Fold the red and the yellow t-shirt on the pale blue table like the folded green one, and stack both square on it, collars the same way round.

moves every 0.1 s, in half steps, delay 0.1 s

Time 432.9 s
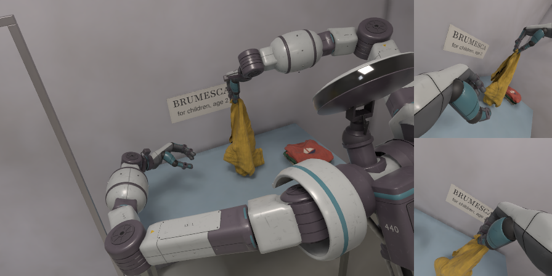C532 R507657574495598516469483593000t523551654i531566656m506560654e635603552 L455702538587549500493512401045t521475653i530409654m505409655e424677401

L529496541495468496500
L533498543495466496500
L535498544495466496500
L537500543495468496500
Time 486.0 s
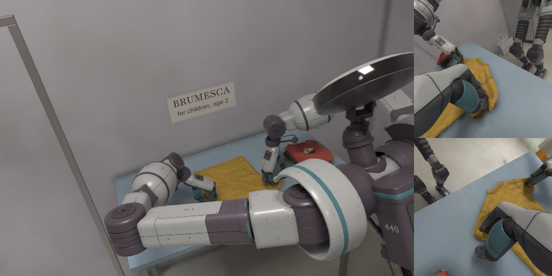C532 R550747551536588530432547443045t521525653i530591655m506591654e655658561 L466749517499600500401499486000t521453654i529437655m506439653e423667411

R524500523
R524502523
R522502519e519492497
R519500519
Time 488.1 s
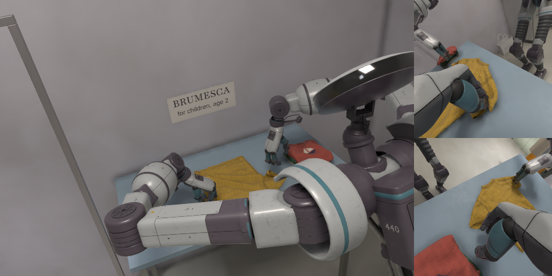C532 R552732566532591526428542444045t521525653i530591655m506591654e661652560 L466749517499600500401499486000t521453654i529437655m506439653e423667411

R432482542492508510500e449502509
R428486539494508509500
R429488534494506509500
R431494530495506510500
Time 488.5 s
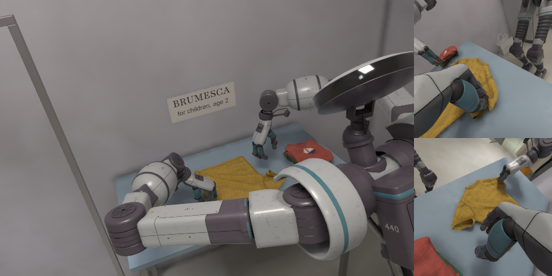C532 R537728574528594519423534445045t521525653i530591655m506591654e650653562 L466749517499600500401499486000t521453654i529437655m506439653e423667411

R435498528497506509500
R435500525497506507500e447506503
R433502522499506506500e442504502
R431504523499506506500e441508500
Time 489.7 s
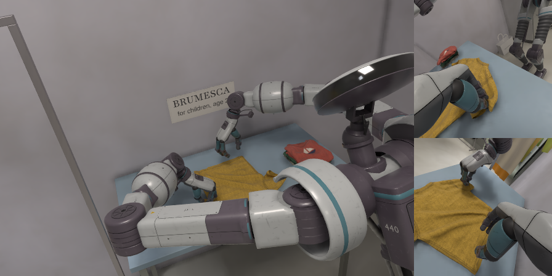C532 R494731585517598508413519454045t521525653i530591655m506591654e611661560 L466749517499600500401499486000t521453654i529437655m506439653e423667411

R432510501499506506500
R431510497500506507500
R434512493500506507500
R437512491500504507500e448510482
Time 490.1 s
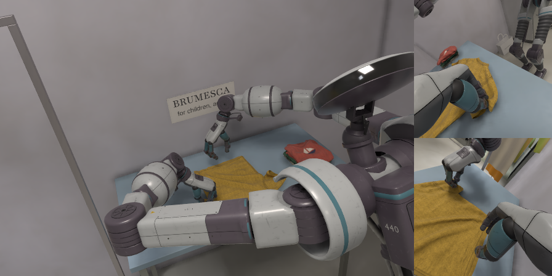C532 R480733584514599506411515457045t521525653i530591655m506591654e599665556 L466749517499600500401499486000t521453654i529437655m506439653e423667411

R437514488497504507500e445512478
R436518486497504507500e446514475
R436522482498502508500e446518475
R438526481500502507500
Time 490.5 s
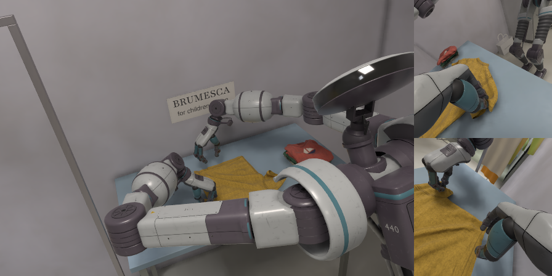C532 R467736581509599504409510459045t521525653i530591655m506591654e587668551 L466749517499600500401499486000t521453654i529437655m506439653e423667411

R443524482500502507500
R450522482499502506500
R462516486
R475512490499502503500
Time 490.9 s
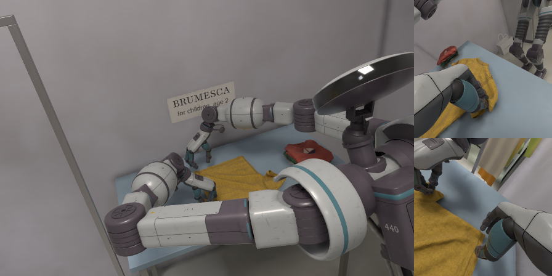C532 R456741577506600502409506460045t521525653i530591655m506591654e577672545 L466749517499600500401499486000t521453654i529437655m506439653e423667411

R488506496
hold
hold
hold
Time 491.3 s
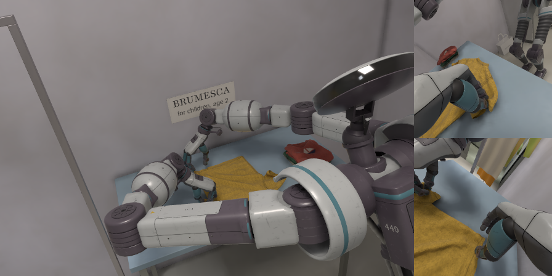C532 R455742577505600502408506461045t521525653i530591655m506591654e576672544 L466749517499600500401499486000t521453654i529437655m506439653e423667411

R500504500
R497510499
R495518496499498503500
R494522494
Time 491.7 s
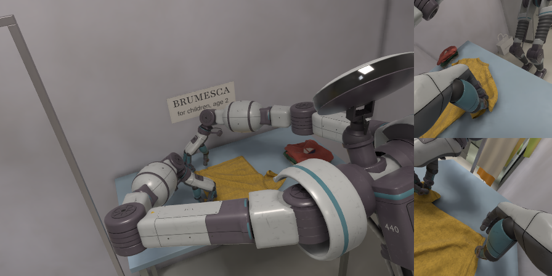C532 R454743577505600502408505460045t521525653i530591655m506591654e575673544 L466749517499600500401499486000t521453654i529437655m506439653e423667411

R497530495
R496532498
R499532498
R499526498
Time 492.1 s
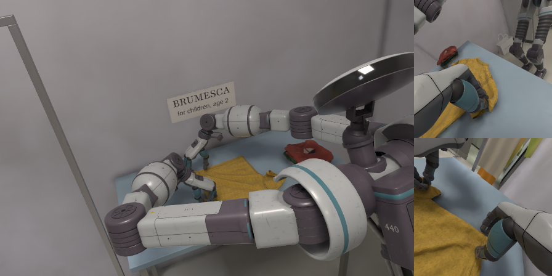C532 R453749576504600502408504460045t521525653i530591655m506591654e574677542 L466749517499600500401499486000t521453654i529437655m506439653e423667411

R500522500
R500514500e496502498
R500508500e500498500
R501508502500500500500
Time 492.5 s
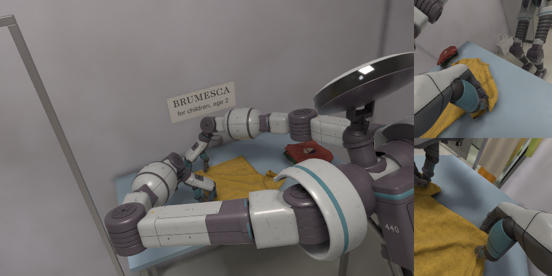C532 R453752576503600502408504460045t521525653i530590655m506591654e574678541 L466749517499600500401499486000t521453654i529437655m506439653e423667411

Ri500501500
hold
Rt500502500i500499500m500498500
R504506502t500505500i500496500m500495500
R505506504
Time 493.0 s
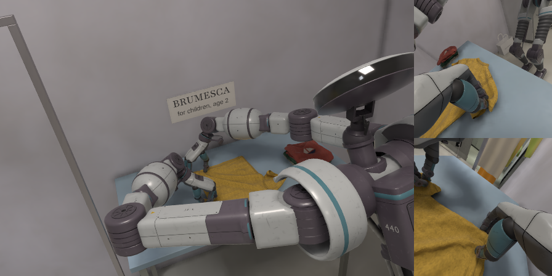C532 R453752576503600501408503460044t521526653i530589654m506590654e574678541 L466749517499600500401499486000t521453654i529437655m506439653e423667411

R508506505t500505500i500495500m500495500
R508506505t500504500i500495500m500495500
R508506505t500504500i500495500m500495500
R507506503t500504500i500495500m500495500
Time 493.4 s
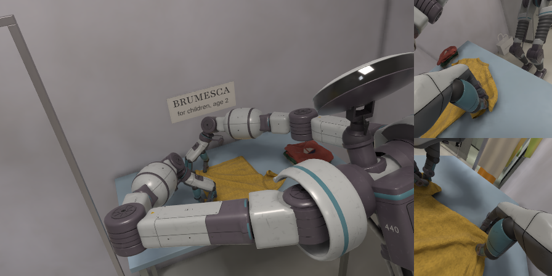C532 R454752576503600501408503460033t522532653i530586655m506584654e575679542 L466749517499600500401499486000t521453654i529437655m506439653e423667411

R507506503t500504500i500494500m500495500
R507506503t500504500i500494500m500495500
R508508505t500504500i500494500m500495500
R508508505t500504500i500493500m500495500
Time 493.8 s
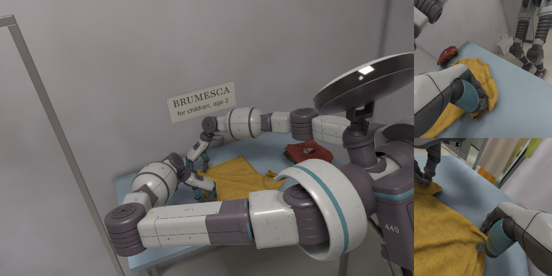C532 R455752576503600501408503460023t522536653i530581655m506577654e576679543 L466749517499600500401499486000t521453654i529437655m506439653e423667411

R510508505t500504500i500493499m500495500
R510508505t500505500i500492499m500495500
Rt500505500i500493499m500495500
R508506505t499505500m500495500
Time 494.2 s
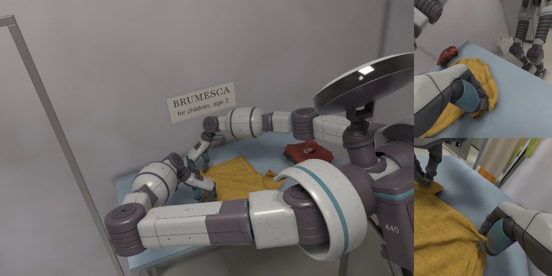C532 R456752577503600501408503460011t522541653i530575655m506571655e577679543 L466749517499600500401499486000t521453654i529437655m506439653e423667411

R508506505t499505500i500495500m500495500
R508506505t499505500i500495500m500495500
R507506503t500505500i500495500m500494500
R508506505t500506499i500493499m500494499
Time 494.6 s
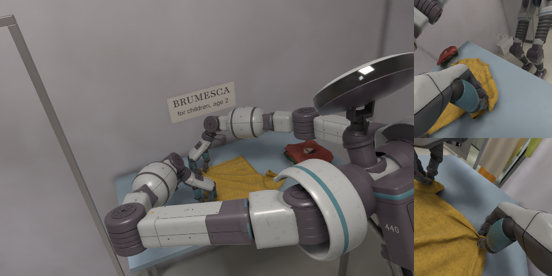C532 R457752577503600501408503460003t521545654i530571655m506566655e578679544 L466749517499600500401499486000t521453654i529437655m506439653e423667411

Rt500507499i500493499m500495499
Rt500504499i500492499
Rt500503499
Rt501515495i499489496m500494497
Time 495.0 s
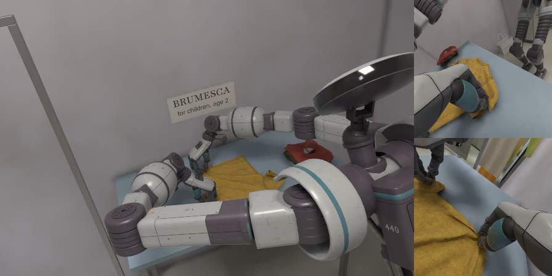C532 R458752578503600501408503460000t521546654i530567656m506564656e579679544 L466749517499600500401499486000t521453654i529437655m506439653e423667411

Rt503528490i499482492m501490495
Rt504538484i498477489m501487493
hold
hold
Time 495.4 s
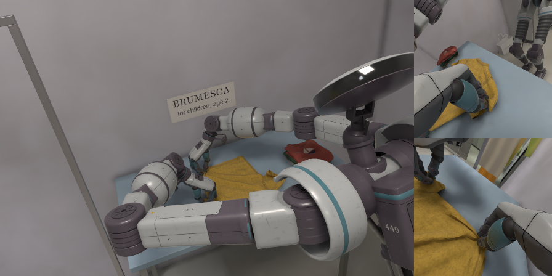C532 R458752578503600502408504460000t522548654i533566656m505561654e579679544 L466749517499600500401499486000t521453654i529437655m506439653e423667411

hold
Ri495477489 L500496500
R502504499 L503488501
R503500501 L505480504500498500500
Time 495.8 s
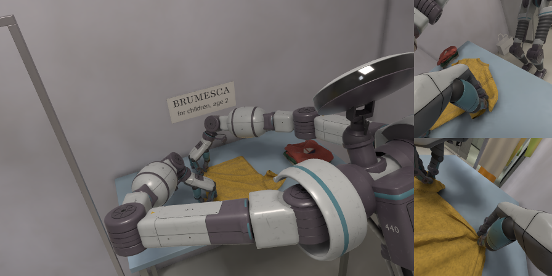C532 R458752578503600502408504460000t522549654i531566656m505560654e579679544 L466748517499600500401499486000t521453654i529437655m506439653e423667411

R502496503 L510474508e499488503
R502492503 L515470509e499482506
R504490502 L521468510499498498500
R506490501 L528472510
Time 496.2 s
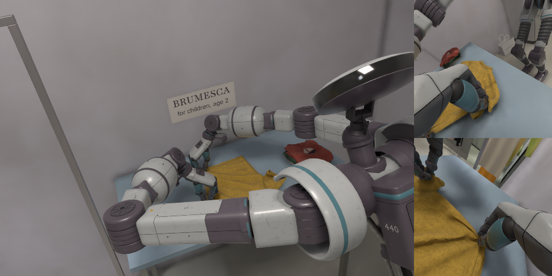C532 R458751578504600502408504460000t521549654i530566656m505560654e580678545 L469742518499600500401499484000t521453654i529437655m506439653e423664412

R506490501 L533476514500498500500
R506492501 L534482516500496500500
R507494503 L534484516500496500500
R505494504 L537486517500496500500
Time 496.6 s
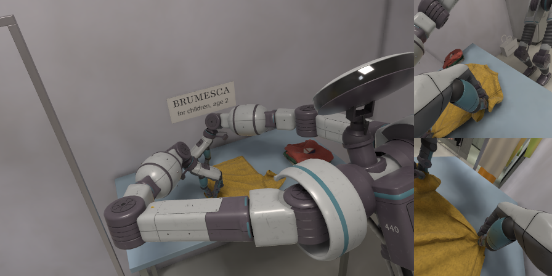C532 R460749579504600502408504460000t521549654i530566656m505560654e581677546 L476738521499600499402499482000t521453654i529437655m506439653e424664415

R504492502 L538488518
R506494501 L538492518502496499500e503494519
R507494503 L537496517
R508496505 L539500516500496500500
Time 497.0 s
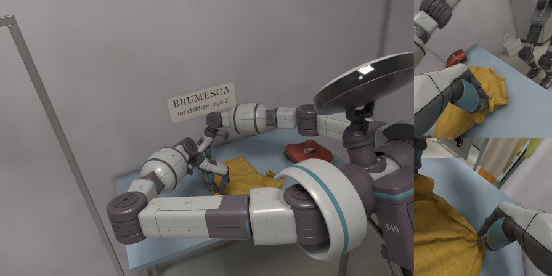C532 R461748579504600502408504460000t521549654i530566656m505560654e583676547 L483736525499600500402499480000t521453654i529437655m506439653e424663419

R508498505 L541504516
R507498503 L540506517500496500500
R507498503 L538506518
R506500501 L537510517502496499500e506500524
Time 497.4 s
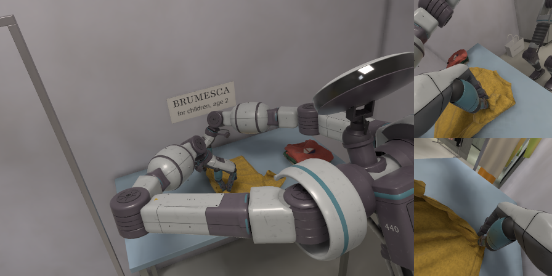C532 R462747580504600502408504460000t521549654i530566656m505560654e584676548 L491737528499600499402499478000t521453654i529437655m506439653e425664424

R506502501 L536514515
R506502501 L533522514
R504504502 L529526512500498500500
R504506502 L520528509
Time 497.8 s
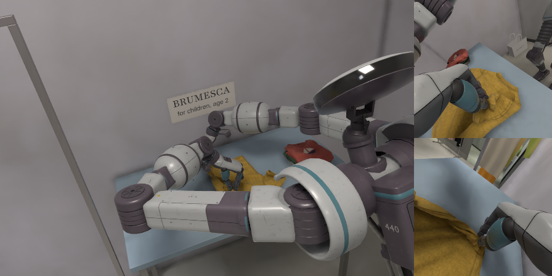C532 R463747580504600502408504460000t521549654i530566656m505560654e585677548 L498741531499600499403499476000t521453654i529437655m506439653e427666429

R503506501 L513528506
R501506502 L508524505
L504518502502498499500
hold
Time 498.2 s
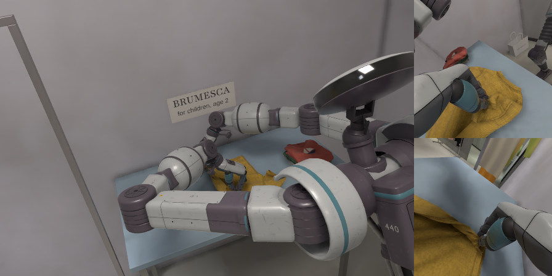C532 R464749581504600502408504460000t521549654i530566656m505560654e585677548 L500745532500600500403500475000t521453654i529437655m506439654e428668431

hold
hold
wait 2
R500502500
Re501496502 L500500500498500501500
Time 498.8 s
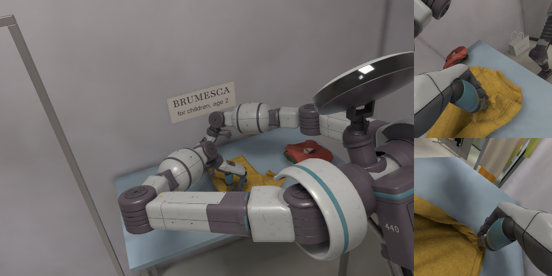C532 R464749580504600502408504460000t521549654i530566656m505560654e585677548 L500746532500600500403500475000t521453654i529437655m506439654e428668431

hold
hold
hold
hold
R496500498 L508502502
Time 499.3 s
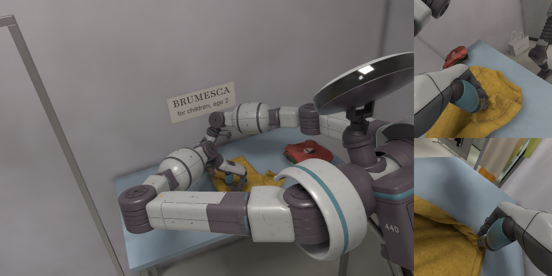C532 R464749580504600502408504460000t521549654i530566656m505560654e585677548 L500746532499600499403499475000t521453654i529437655m506439654e428668431

R491498497 L514502503e502494511
R488498496 L518502505
R488498496 L516502506
R488498496 L516502506
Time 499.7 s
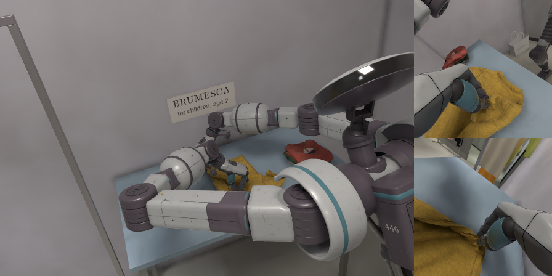C532 R462749580504600502408504460000t521549654i530566656m505560654e583677547 L503746533499600499403499475000t521453654i529437655m506439654e428668433

R490498495 L516502506
hold
R497500499
hold
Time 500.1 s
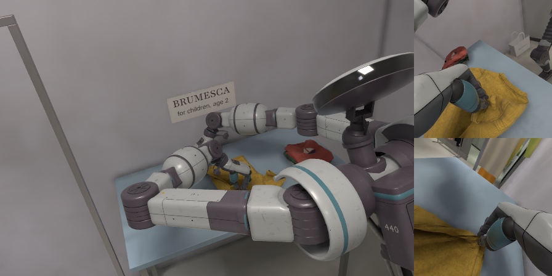C532 R460748579504600502408504460000t521549654i530566656m505560654e582677547 L505746534499600499403499475000t521453654i529437655m506439654e429668435

hold
hold
hold
R501500502502500499500
R503500501502500496500t503523490i499486493m502499498
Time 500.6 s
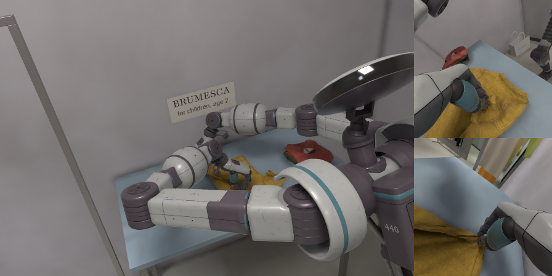C532 R460748579504600502408504460000t521549654i530566656m505560654e582677547 L505746534499600499403499475000t521453654i529437655m506439654e429668435

R503498501501500494500t501499497i499506498m500517501
R502498499501500494500t500478500i499520500m500525502
R501498502503500493500t500473501i499520500m500529502
R503500501503500493500t500476501i500520500m501519500
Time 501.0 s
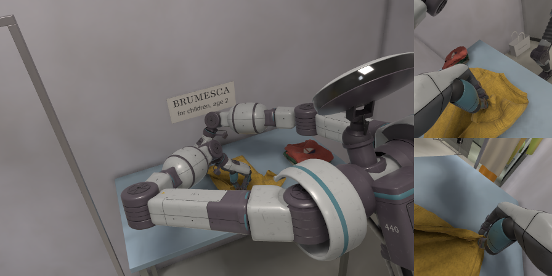C532 R461748579508600503409509460029t522534653i530582655m505583655e580675546 L505746534499600499403499475000t521453654i529437655m506439654e429668435

R503500501503500493500t500491500i500509499m501508499
R504500502i500503500
R501498502502500496500t500501500
R504500502503500493500
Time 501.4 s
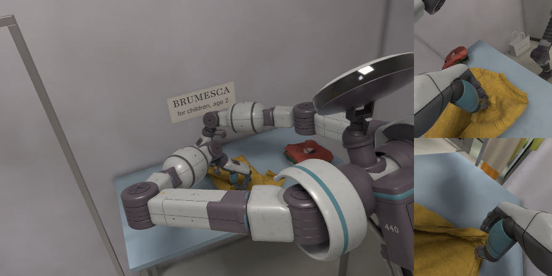C532 R462748580511599505409512460046t522525653i530591655m506591654e579674546 L505746534499600499403499475000t521453654i529437655m506439654e429668435

R503500501503500493500
R503500501503500493500
R500498500503500493500
R500498500
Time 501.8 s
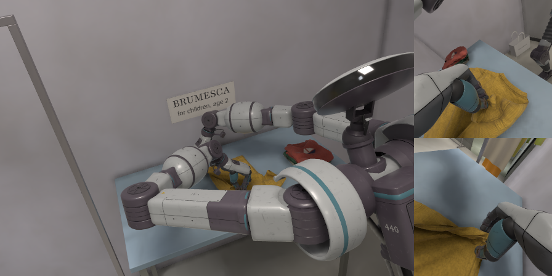C532 R462748580516598507410517461046t522525653i530591655m506591654e577673545 L505746534499600499403499475000t521453654i529437655m506439654e429668435

R503498501501500494500
R504500502503500493500
hold
hold
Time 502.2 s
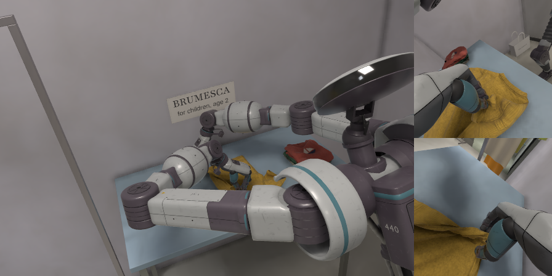C532 R463748580519598509410521461046t522525653i530591655m506591654e575672544 L505746534499600499403499475000t521453654i529437655m506439654e429668435

hold
R501504497499500503500
R500508496497500507500e514502507
R502514496495500510500
R505514497494500513500
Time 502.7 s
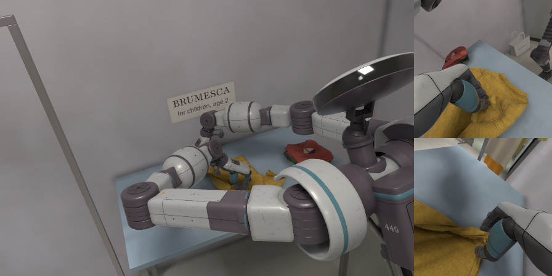C532 R463749580517598508410518461046t522525653i530591655m506591654e577672545 L505746534499600499403499475000t521453654i529437655m506439654e429668435

R509512499495500510500
R514504503497500507500
R519500507498500504500
R522498508
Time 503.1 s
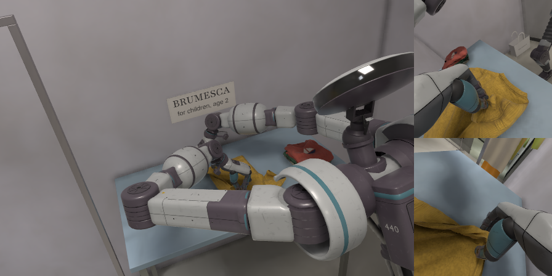C532 R464751580510599505409511460046t522525653i530591655m506591654e584675548 L505746534499600499403499475000t521453654i529437655m506439654e429668435

R521492510
R517484508
R517482508502500496500
R516484506503500493500
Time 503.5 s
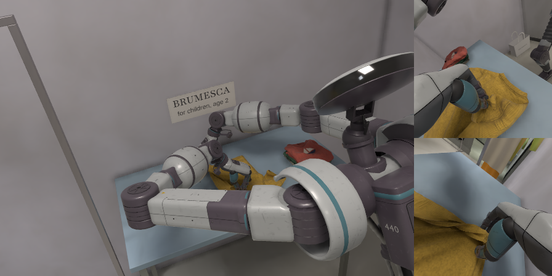C532 R468748581510599505409511460046t522525653i530591655m506591654e588674550 L505746534499600499403499475000t521453654i529437655m506439654e429668435

R516488506505500490500
R517490508504500488500
R517492508502500489500
R520498509502500492500
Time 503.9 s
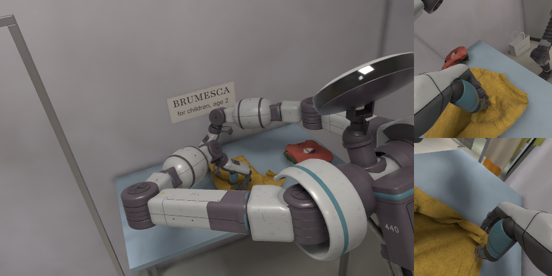C532 R472746583517598508410518461046t522525653i530591655m506591654e588670551 L505746534499600499403499475000t521453654i529437655m506439654e429668435

R522502508e510490508
R523502509
R520502509
R517504508
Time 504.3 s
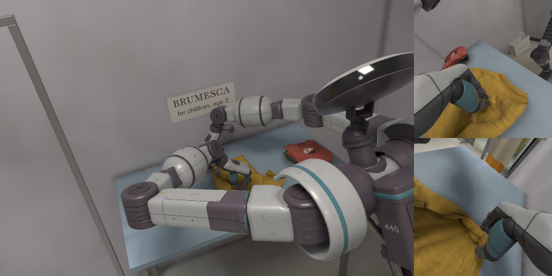C532 R477746585519598508410521461046t522525653i530591655m506591654e591669552 L505746534499600499403499475000t521453654i529437655m506439654e429668435

R512506504
R508504505 L500500500
R505502504
hold
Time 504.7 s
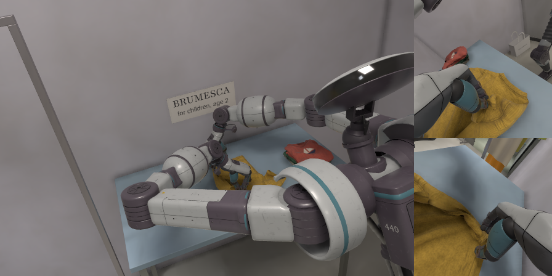C532 R479747586519598508410521461046t522525653i530591655m506591654e593670553 L505746534499600499403499475000t521453654i529437655m506439654e429668435

hold
hold
R502502499499500503500
R502506499497500509500
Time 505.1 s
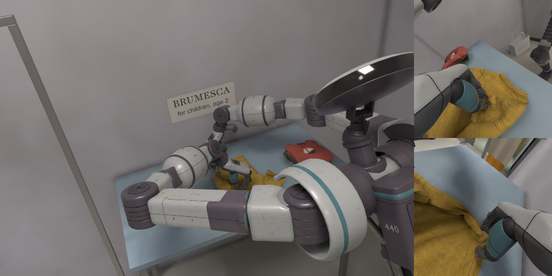C532 R479747586519598508410520461046t522525653i530591655m506591654e593670553 L505746534499600499403499475000t521453654i529437655m506439654e429668435

R502508499494500516500
R502510499491500520500
R501510497489500524500
R496510498489500524500
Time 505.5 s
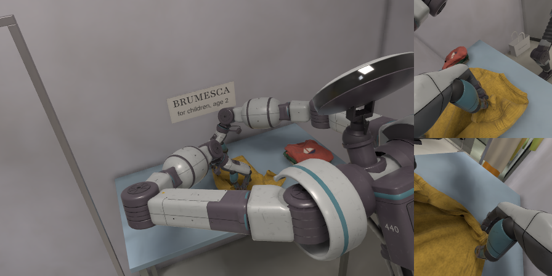C532 R479749586506600503409507460045t522525653i530591655m506591654e600676554 L505746534499600499403499475000t521453654i529437655m506439654e429668435

R485508491493500519500
R474504489497500509500e490510495
R466502484e473500491
R466500484e469498489
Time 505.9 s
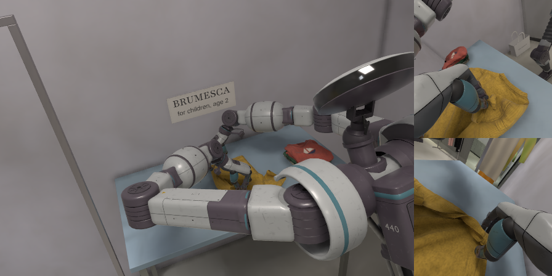C532 R474750583497600499408497460045t522525653i530591655m506591654e599679554 L505746534499600499403499475000t521453654i529437655m506439654e429668435

R467500486e471500488
R468500487e471500488
R470502486e472500490
R468500487e471500488
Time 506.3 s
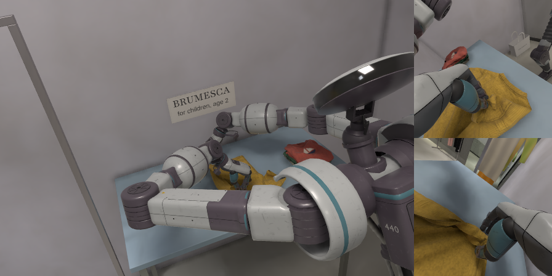C532 R467750580498600499408497460045t522525653i530591655m506591654e593680551 L505747534499600499403499475000t521453654i529437655m506439654e429668435

R468500487e470498486
R467500486e469498485
R469500485e470500486
R470502486e470500486
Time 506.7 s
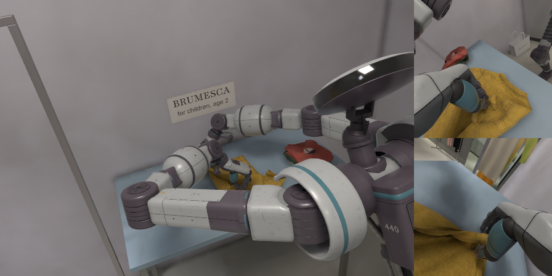C532 R461750577498600499408497460045t522525653i530591655m506591654e586679548 L505746534499600499403499475000t521453654i529437655m506439654e429668435

R468500487e469500485
R468500487e468498483 L500498500
R470500486e469500482
R476500489e476500485
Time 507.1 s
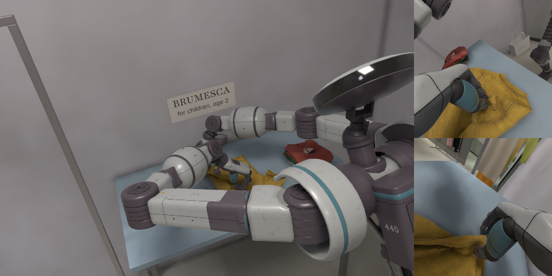C532 R454750575498600499408497460045t522525653i530591655m506591654e580679545 L505746534499600499403499475000t521453654i529437655m506439654e429668435

R482500490e482500490
R488502496e488500493
Re493500497
hold
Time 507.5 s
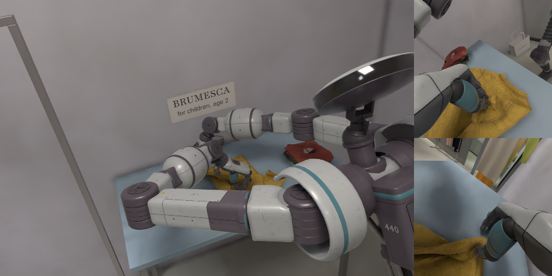C532 R452750573498600499408497460045t522525653i530591655m506591654e577679543 L505746534499600499403499475000t521453654i529437655m506439654e429668435

R500498500
hold
R500500500
hold
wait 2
